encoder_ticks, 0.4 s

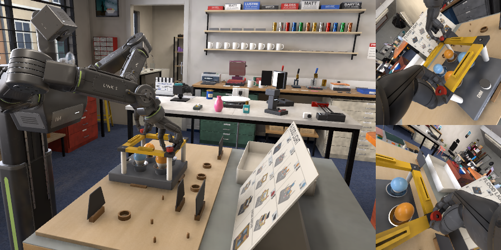R joints 116 37 -123 94 97 -38 20, 591 -120 160, -1 -1 -100, 82 58 -1, 17, tips 13 24 104, 20 54 106, 5 55 105, -8 34 52, -18 33 48. L joints 133 29 -128 133 66 -51 95, 424 52 161, -1 1 -100, -95 31 1, 18, tips 14 -24 104, 20 -54 106, 5 -55 105, -8 -33 52, -17 -33 47. Torso joints 735. Base. Camera 859 -964 476, -23 94 -26, 97 25 3
3369,2471,651,3122,3155,1612,2281,17,13,24,104,20,54,106,5,55,105,-8,34,52,-18,33,48,3558,2376,591,3564,2797,1467,3124,18,14,-24,104,20,-54,106,5,-55,105,-8,-33,52,-17,-33,47,735,0,0,2048

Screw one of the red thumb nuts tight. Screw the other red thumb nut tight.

3406,2343,626,3164,2894,1320,3111,2,14,38,100,19,45,103,5,47,102,-8,33,50,-17,33,45,3425,2541,672,3452,3204,1656,2098,2,13,-37,101,19,-47,104,5,-48,103,-8,-33,50,-17,-33,45,735,0,0,2048
